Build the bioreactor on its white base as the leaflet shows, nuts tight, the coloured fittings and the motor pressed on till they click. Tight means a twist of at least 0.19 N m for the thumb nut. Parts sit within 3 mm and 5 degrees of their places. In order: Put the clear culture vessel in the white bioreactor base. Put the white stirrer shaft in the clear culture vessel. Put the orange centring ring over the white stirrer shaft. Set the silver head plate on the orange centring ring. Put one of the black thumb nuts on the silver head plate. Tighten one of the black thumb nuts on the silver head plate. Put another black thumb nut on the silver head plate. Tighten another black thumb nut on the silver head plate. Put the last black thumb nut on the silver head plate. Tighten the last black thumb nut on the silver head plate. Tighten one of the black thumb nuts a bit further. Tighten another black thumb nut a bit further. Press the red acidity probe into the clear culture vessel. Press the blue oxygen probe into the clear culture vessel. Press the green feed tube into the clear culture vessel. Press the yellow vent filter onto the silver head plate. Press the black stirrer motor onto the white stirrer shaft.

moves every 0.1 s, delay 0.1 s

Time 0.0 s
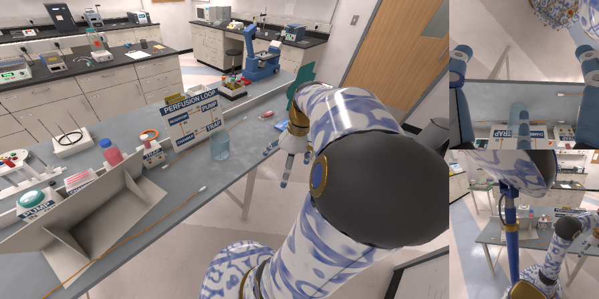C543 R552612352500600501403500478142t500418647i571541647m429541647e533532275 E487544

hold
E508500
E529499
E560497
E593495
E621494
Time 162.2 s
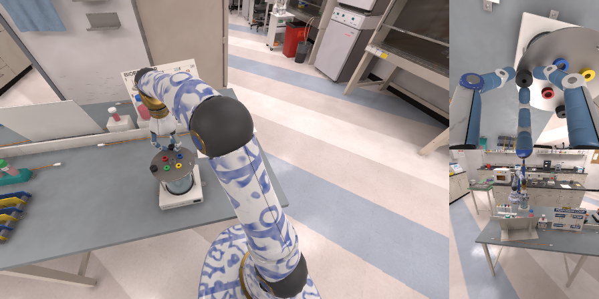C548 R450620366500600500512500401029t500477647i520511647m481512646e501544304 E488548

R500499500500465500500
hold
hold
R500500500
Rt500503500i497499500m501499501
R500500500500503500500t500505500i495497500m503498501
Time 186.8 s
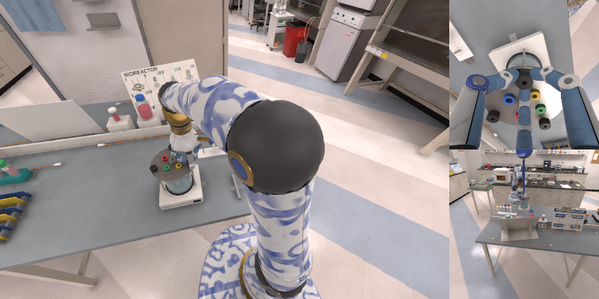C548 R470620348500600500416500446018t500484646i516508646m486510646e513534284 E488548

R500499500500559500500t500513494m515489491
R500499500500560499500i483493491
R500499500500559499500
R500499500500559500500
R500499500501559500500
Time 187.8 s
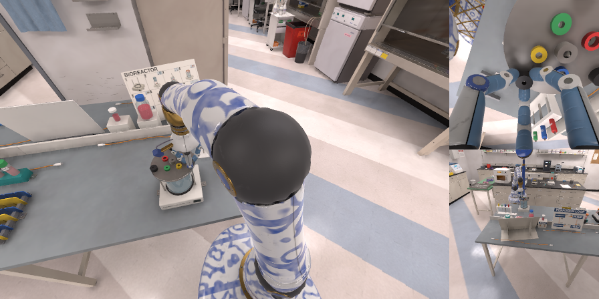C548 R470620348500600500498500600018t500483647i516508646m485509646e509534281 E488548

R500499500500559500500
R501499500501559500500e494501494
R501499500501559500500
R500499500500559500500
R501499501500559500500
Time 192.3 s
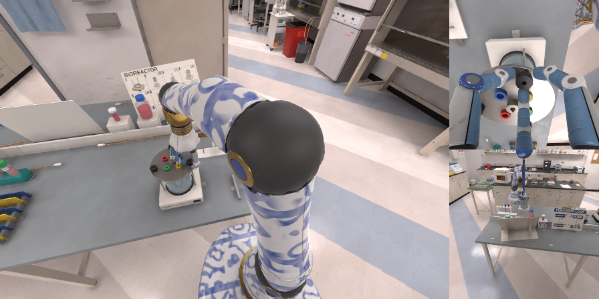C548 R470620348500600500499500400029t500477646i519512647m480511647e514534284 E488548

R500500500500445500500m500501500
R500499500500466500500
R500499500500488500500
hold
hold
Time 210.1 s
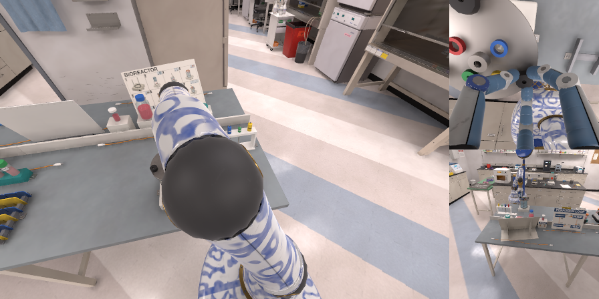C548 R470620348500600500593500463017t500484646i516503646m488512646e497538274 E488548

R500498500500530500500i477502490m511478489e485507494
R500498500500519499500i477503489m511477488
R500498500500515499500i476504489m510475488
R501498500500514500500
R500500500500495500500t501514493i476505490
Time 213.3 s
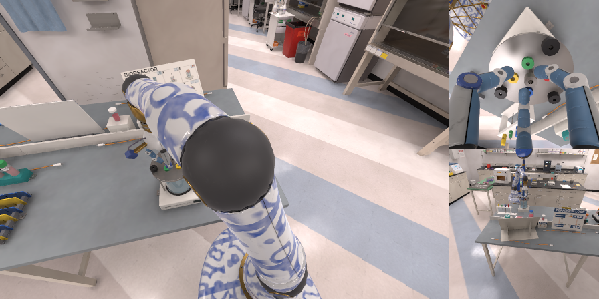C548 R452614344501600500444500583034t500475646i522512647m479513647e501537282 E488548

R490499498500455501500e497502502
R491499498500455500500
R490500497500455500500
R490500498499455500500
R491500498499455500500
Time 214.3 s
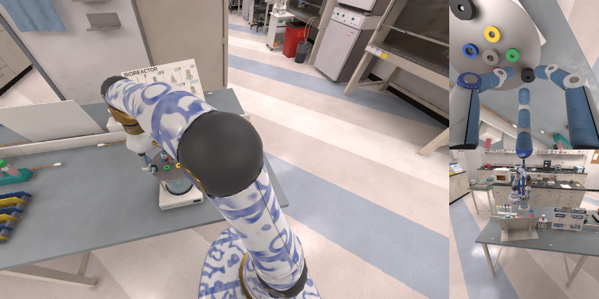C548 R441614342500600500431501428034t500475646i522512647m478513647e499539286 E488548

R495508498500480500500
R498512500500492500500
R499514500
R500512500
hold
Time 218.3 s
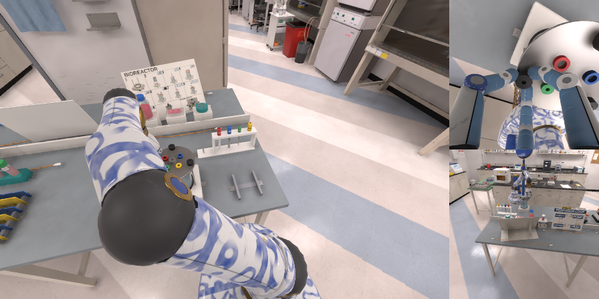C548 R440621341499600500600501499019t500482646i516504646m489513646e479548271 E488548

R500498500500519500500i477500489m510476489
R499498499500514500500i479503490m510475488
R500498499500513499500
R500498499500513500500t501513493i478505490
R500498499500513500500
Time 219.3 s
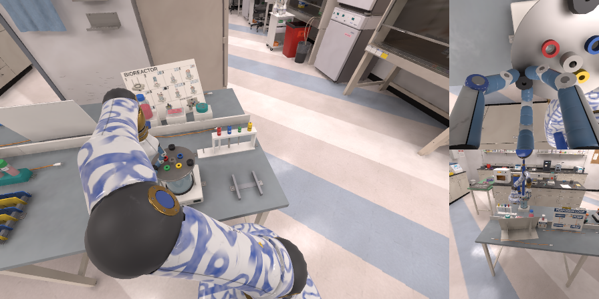C548 R439621341500600500594500465017t500484646i515502645m487512646e477550269 E488548

hold
hold
R500499499500506500500
R500499499500512500500
R500499499500514500500
R501499499500514500500
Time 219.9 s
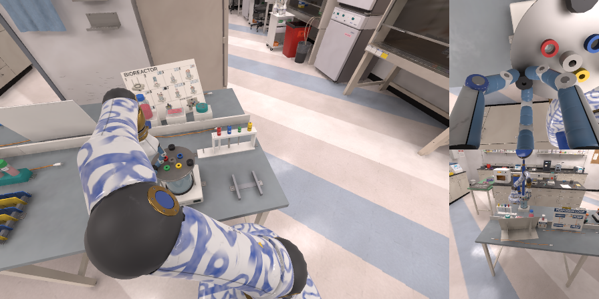C548 R439621341500600500589500455017t500484646i515501645m488513646e476551269 E488548

R500500500500497500500
hold
Rt501512494i476507490
hold
hold
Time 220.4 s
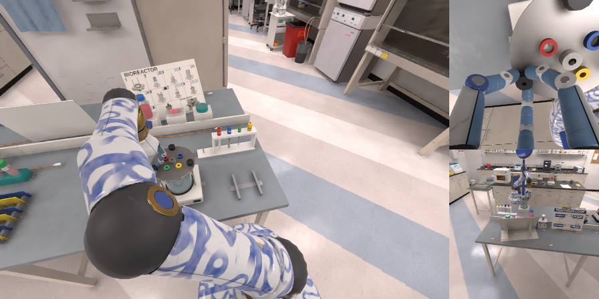C548 R439621342500600500590500456017t500484646i515501645m488514646e476551269 E488548

Rt501508496i484500493m511485492
R500497500500500500500t500502499i495501499m502495499
R501487501t500499500i500501500m499500500
R501477502500498500500t500499500i501502500m498500500
R502480504500483500500t500498500i501501499m499500499
R503492506500465500500t500493500i506506500m494501500
R504498508500457500500i506508501m493500500
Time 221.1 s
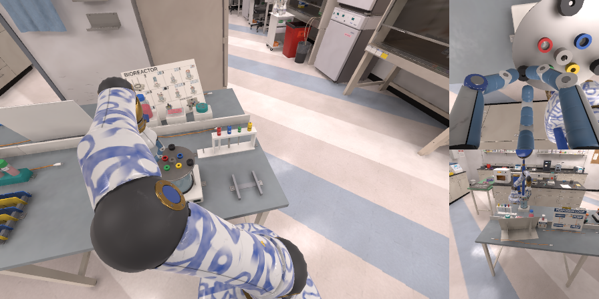C548 R440614343500600500596500473021t500482646i517502645m486514646e480548272 E488548

R504499508500455500500t500495501i504508502m494499501e508495512
R504500509500455500500i502505501e507496511
R503500509500456500500m498499501e508496512
R504499508499456501500i500502500m499499500e508496512
R504500508499456501500
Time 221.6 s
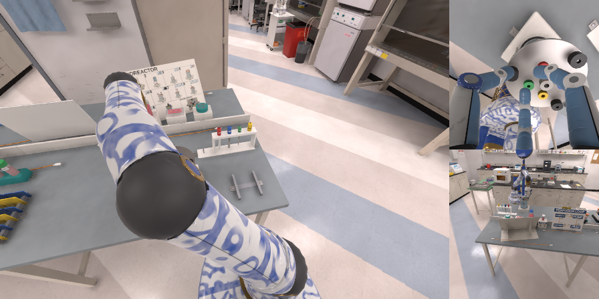C548 R442614347500600500584500554033t500475647i522511646m479513647e484545279 E488548

R504500509500455500500i500501500
R504500509500455500500
R504500509500456501500
R504500509500456501500
R504499508500456500500
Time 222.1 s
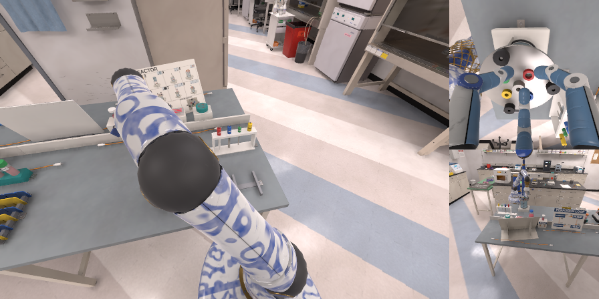C548 R444614353500600499507501600034t500475647i521512646m479513647e489544285 E488548

R504499508500455500500e503500509
R503500509500455500500e502500508
R504500509500456500500e504500509
R504500509499456501500e505500510
R504500508499456501500
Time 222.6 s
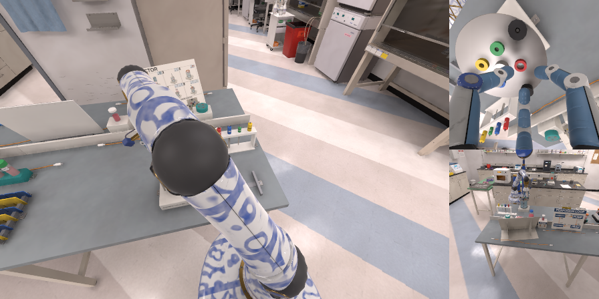C548 R446614357500600499430501572034t500475647i521512646m479513647e491544290 E488548

R504500509500455500500
R504500509500455500500
R504500509500456500500
R504499508500456501500
R504499508500456501500
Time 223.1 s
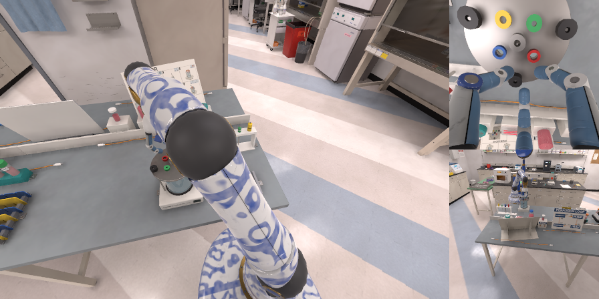C548 R448614362501600500400501504034t500475647i521512646m479513647e494544296 E488548

R504500508500456501500e503501507
R503501508500457500500
R502502506500462500500
R502506504500475501500
R502511503500489500500
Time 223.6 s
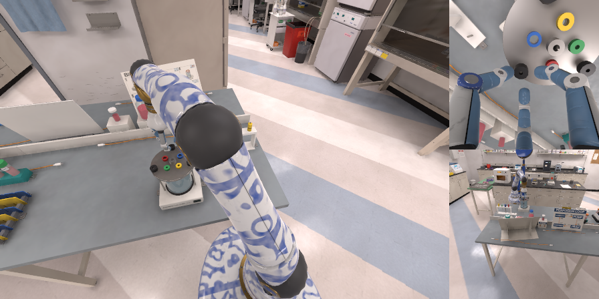C548 R450615366500600500427500432034t500475647i521512646m479513647e496544299 E488548

R501513502501497500500
R500513501
R500508500
hold
hold
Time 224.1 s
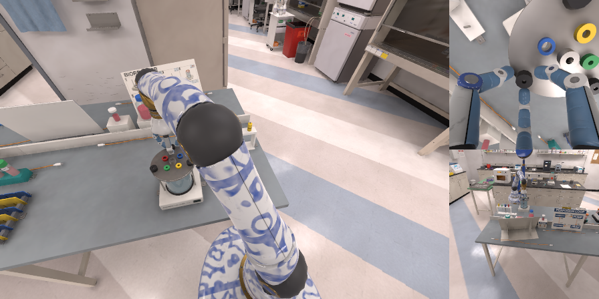C548 R450620366500600500429500430034t500475647i521512646m479513647e495545300 E488548

hold
Rt500506500i495497500m505497500
R500501499500502500500t500511500i491495500m509494500
R500501499500506500500t500504498i495497498m505497498
R500500500500512500500t500500499i499499500m502499500
R500500500500523500500t500505498i496498498m505497498
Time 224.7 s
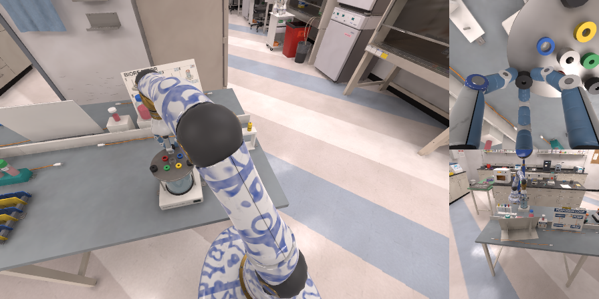C548 R450621366500600500424500435022t500480647i516509646m484510647e495545300 E488548

R500499500500534500500t500512497i488494495m512492495
R500499500500538500500t500516494i482490491m518489490
R500499500500539500500t500516492i480490489m519488488e492503495
R500500500500539500500
R500499500500539500500m518487488
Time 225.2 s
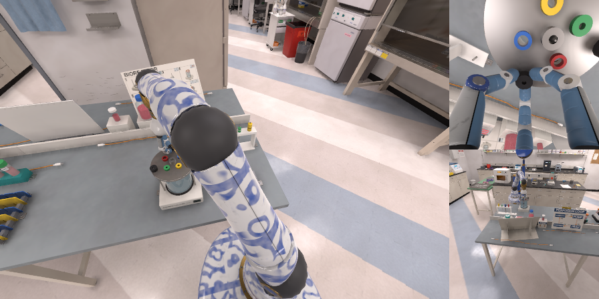C548 R450620366500600500400500494018t500483646i516508646m486510646e492546298 E488548

R500499500500539500500
R500499500500539500500
R500499500500539500500
R500499500500539500500
R500499500500539500500e491503495
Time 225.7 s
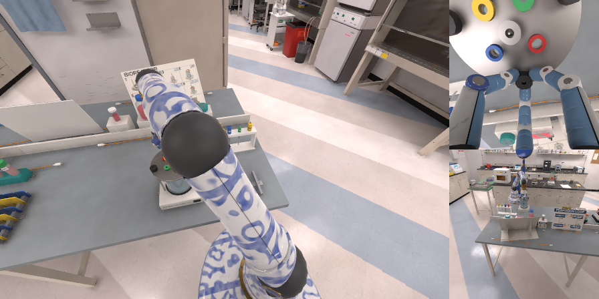C548 R450620366500600500427500568018t500483646i516508646m486510646e489547296 E488548

R500499500500538500500
R500499500500539499500
R501499500500539500500
R500499500500538500500
R500499500500539500500
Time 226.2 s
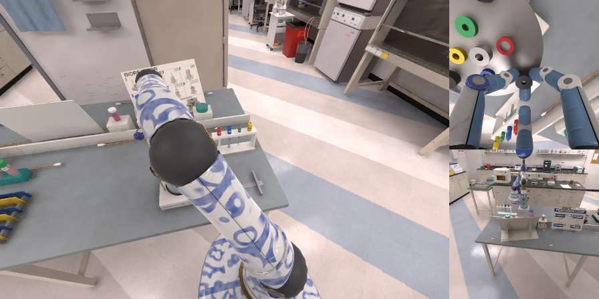C548 R450621366500600500484500599018t500483646i516508646m486510646e485549294 E488548

R500499500500539500500i480492489m518486488e491505494
R501499500501539500500
R500499500501538499500
R500499500500539499500
R501499500500539500500
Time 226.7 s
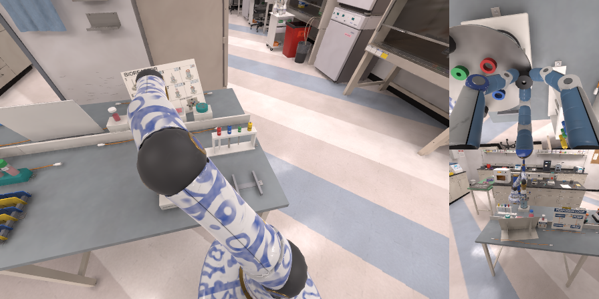C548 R450621366500600500560500580018t500483646i515508646m486510646e481551292 E488548

R501499500500539500500
R500498500500539500500e490506495
R500498500500539500500m516485489
R500499500500539500500
R500499500500539500500
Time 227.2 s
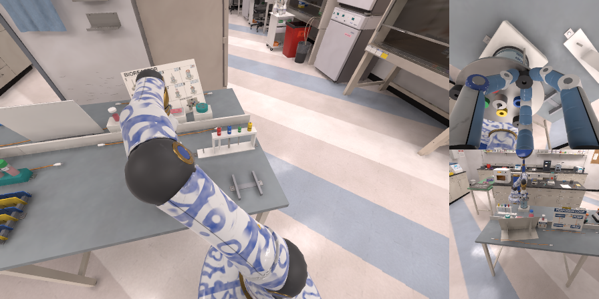C548 R450621366500600500597500526018t500483646i516507646m488511646e476554290 E488548

R500498500500539499500i479494489m514483489
R500498501500539499500e490509496
R500498501501539500500i477496489m512481489
R501498501501537500500
R501498501500529500500i476499488m509476489
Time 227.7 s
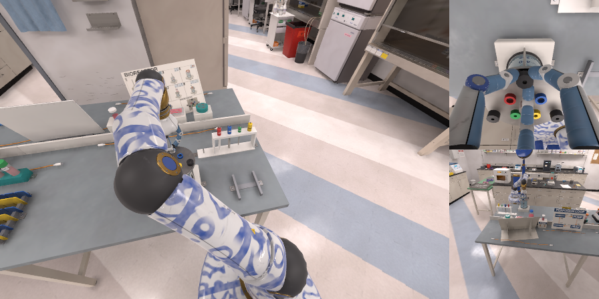C548 R450621366500600500590501456019t500483646i517504646m491515646e472558288 E488548

R500498499499519500500t500516492i478502490m509474489
R500498499500514500500i479504491m508472488
R500498499500513500500i478506491
R500498499500513500500
R500498499500514499500e495506499
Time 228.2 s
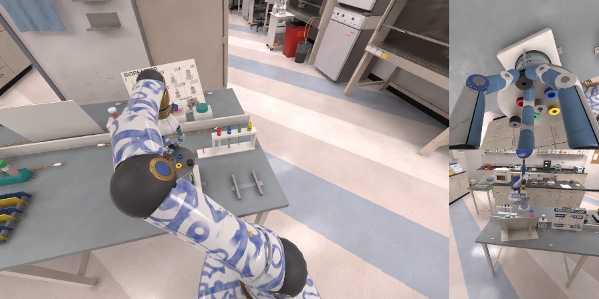C548 R450621366499600500570500429017t500484646i516501645m489514646e470560287 E488548

R500498499500514499500
R500499500500497500500
hold
R501499499
hold
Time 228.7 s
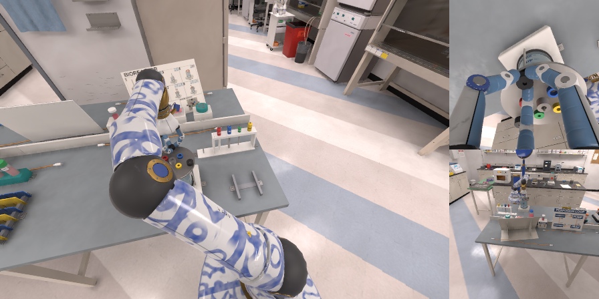C548 R450621367500600500567500426017t500485646i516501645m488514646e470560288 E488548

hold
R500499499500500500500t501510495i484501493m512485491
R500497499t500503499i495501499m503495499
R501488499t500499500i500501500m499500500
R502477501t500499500i501501500m498500500
R510472508500495500500t500499499i501501499m498500499
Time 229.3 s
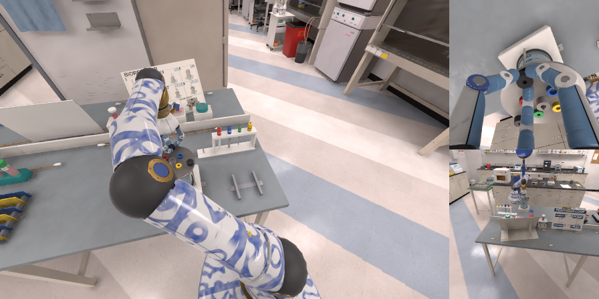C548 R450616367500600500568500426018t500484646i516502645m487514647e471559288 E488548

R520477517500488500500t500494500i505506500m494501500
R529489525500481500500t500492500i506509501m492501500
R534498530500477501500t500493501i505509501m493500500
R537503533500475500500m495499500
R538504533500474500500
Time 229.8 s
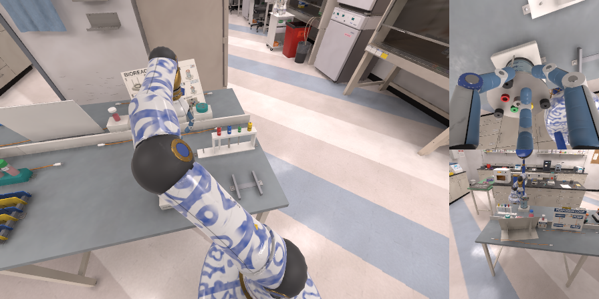C548 R465611380500600500589500455034t500475646i522511646m479514646e479556301 E488548

R538505532500474500500t500499500i500502500
R537505532501474501500
R536506532501474500500
R536508531501473500500e516510529
R532512528500476500500
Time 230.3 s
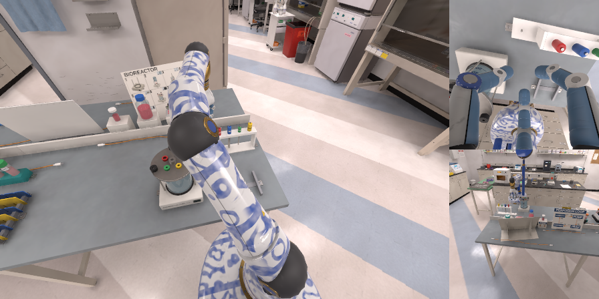C548 R486614398500600499600500503036t500474646i522513646m478513646e489560317 E488548

R527516523501481500500
R518519515501489500500
R509519508
R503511503
R501503500
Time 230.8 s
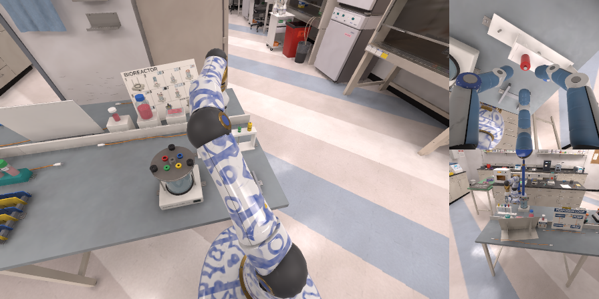C548 R494623405500600500598500521036t500474646i522513646m477513646e492564324 E488548

R500500499
hold
hold
hold
R499506500500499500500t500503500i498499500m502498500
R499513501t500502499i498499499m503498499
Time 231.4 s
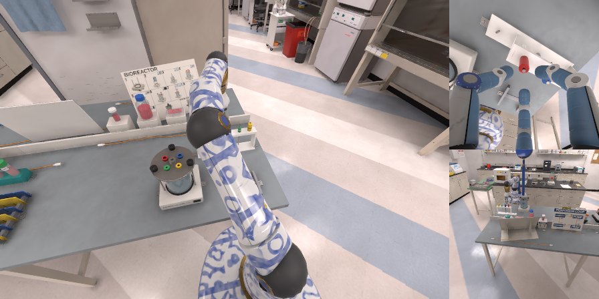C548 R494624405500600500598500522035t500475646i522513646m478513646e492564324 E488548

R499518501t500507498i491495497m509495497
R500520500t500501500i499500500m501500500
R500519500t500505499i494497498m506497498
R500515500t500497501i503502501m497501501
R500508500t500498501i502501502m497501502
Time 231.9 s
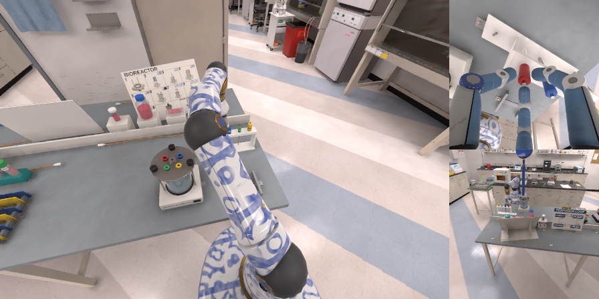C548 R494634405500600500598500522023t500480645i517510645m484510645e490566324 E488548

Rm496502502
hold
hold
Rt500502500i497498500m502499500
Rt500505500i495497500m504498500
Ri495497500m504497500
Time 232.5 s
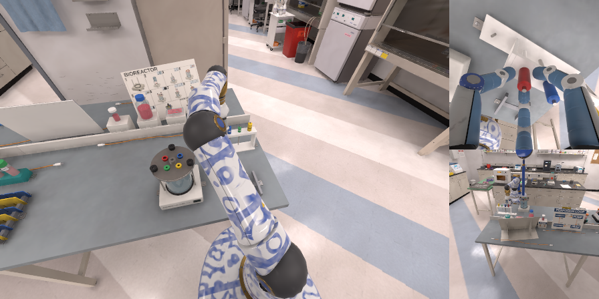C548 R494634405500600500598500522026t500479646i517510647m482511647e490566324 E488548

Rt500505500i495497500m504497500
Rt500505500i495497500m505497500
Rt500505500i495497500m505498500
Rt500501500i498498499m502499499
Rt500509495i487492492m512493493
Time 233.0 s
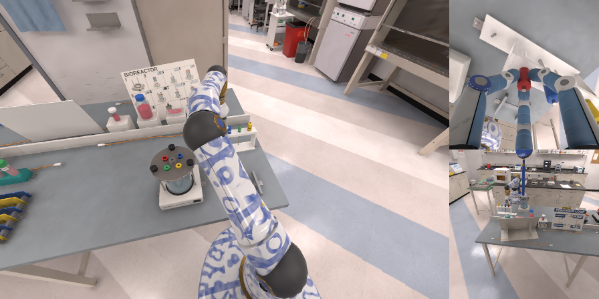C548 R494634405500600500598500522016t500484647i513508648m485508648e490566324 E488548

Rt500518490i476486483m523487484
Rt500524485i470483476m529483477
Rt500522486i471484477m529484478
Rm528484479
Ri472484478
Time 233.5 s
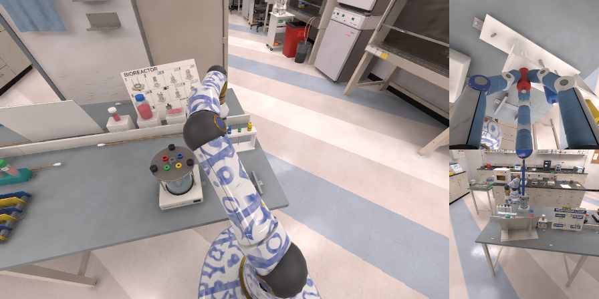C548 R494634405500600500598500522012t500486645i511507646m487508646e490566324 E488548

Rt500521487m528483479
hold
R501498500
R500486500
R500471500
R500457500e508493499
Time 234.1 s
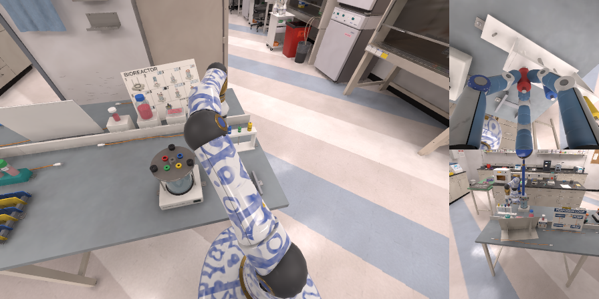C548 R494628405500600500598500522012t500486645i511507646m487508646e491564324 E488548

R500448500e511493502
R498445498500499501500e514494504
R496447495500497501500
R485457483499488500500
R474468472499477500500
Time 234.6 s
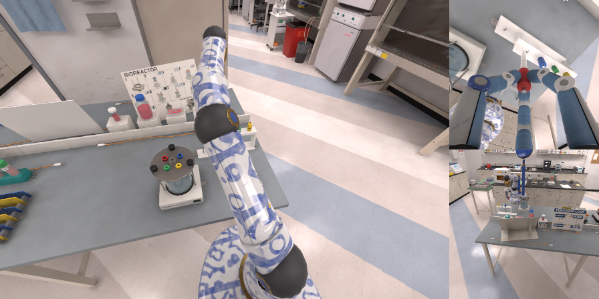C548 R491601402500600500596500530012t500486645i511507646m487508646e496560323 E488548

R467473465500472500500
R466474462500472500500
R466475462499472500500
R465476463499472500500
R465478463500472501500
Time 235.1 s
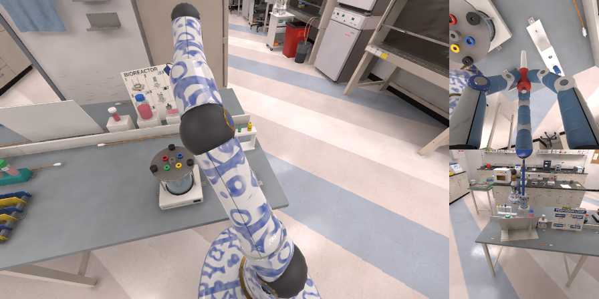C548 R472587382500600501567500574012t500486645i511507646m487508646e493550308 E488548

R465481462500472501500
R464486460499471500500e494492476
R463491460499472500500e493494476
R463496460500472500500
R466501463500474500500
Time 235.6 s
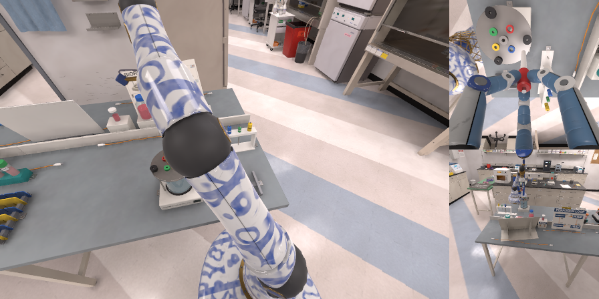C548 R453581361499600501520499598012t500486645i511507646m487508646e491545293 E488548

R476509474499482500500
R488514486499491500500
R496510495
Ri471485478m527482479
R500500500500500500500
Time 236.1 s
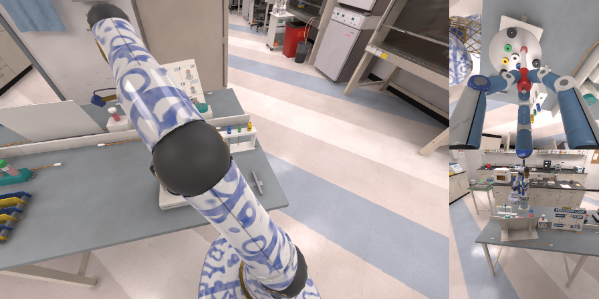C548 R446585353499600500502500600012t500486645i511507646m487508646e490544288 E488548

hold
hold
R501504501
R501509502
R501510501
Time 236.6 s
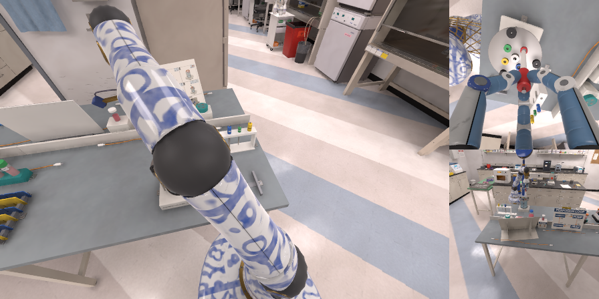C548 R446587354499600500502500600012t500486645i511507646m486507646e491543288 E488548

R501510500
R500512500
R500515500
R500522500
R501528500
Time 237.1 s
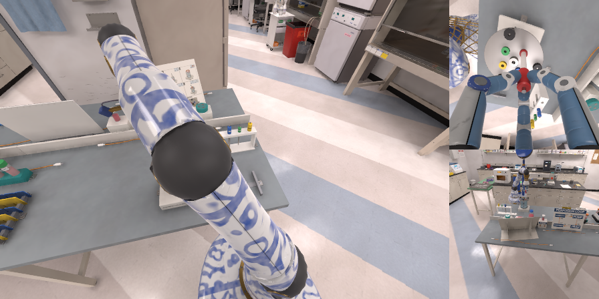C548 R446597354499600500502500600012t500486645i511507646m486507646e491543286 E488548

R501531500
R500531500
R500530499
R500528500501500500500e494502496
R501521500
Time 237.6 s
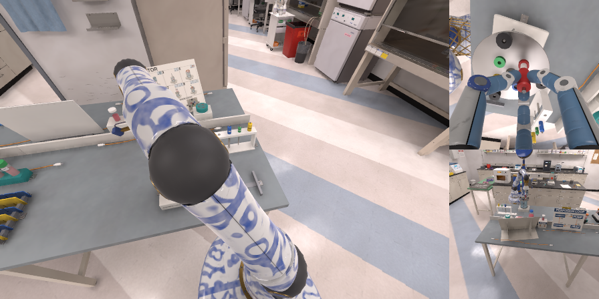C548 R446613354500600500502500600012t500486645i511507646m486507646e489543285 E488548

R500514500
R501510500
R501511500
R500511501
Ri472483479m528484480
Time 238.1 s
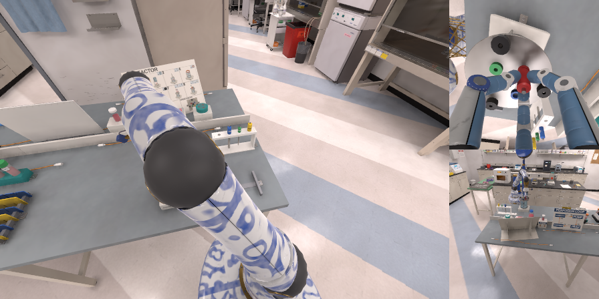C548 R445616354499600501502499600012t500486645i511507646m487507645e488544285 E488548

R501507501
R501503501
R501500501
R501498500
R501497500
hold
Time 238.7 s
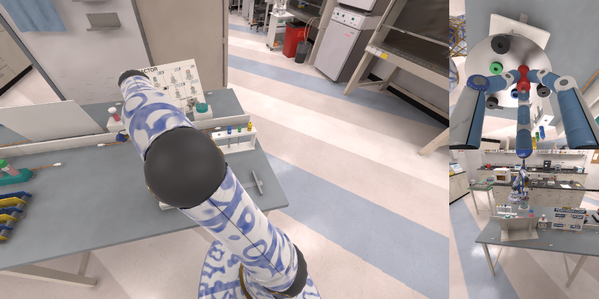C548 R446615354500600501502499600012t500486645i511506646m487507646e489544285 E488548

hold
R501499500
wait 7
R501499500500499500500t500516492i479488486m521488487
R501498500t500505498i493496497m507496497
R501498500500499500500t500499500i501500500m499500500
R501496500500499500500i501501500m499501500
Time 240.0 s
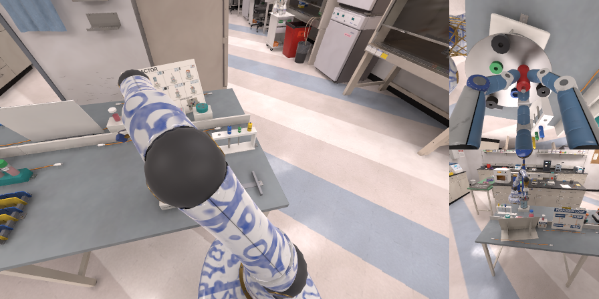C548 R446615354499600501501499600015t500484646i512507647m485507646e489543285 E488548

R500485500500500500500t500499499i501501499m499501499
R502472502t500499499i501501499m498501499
R511469510500498500500t500494500i506504500m495503500
R521474519499495500500t500492501i509505500m494504501
R532485529499492500500m495504501
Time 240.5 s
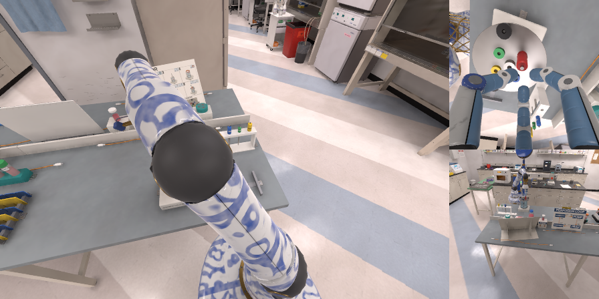C548 R451603358499600501497499600027t500478646i518511647m481510646e492542287 E488548

R539496535500490500500
R541503537500490500500t500498500
R542506537500489499500m499501500
R541509537500489499500e503508525
R541511537500489500500e503510526
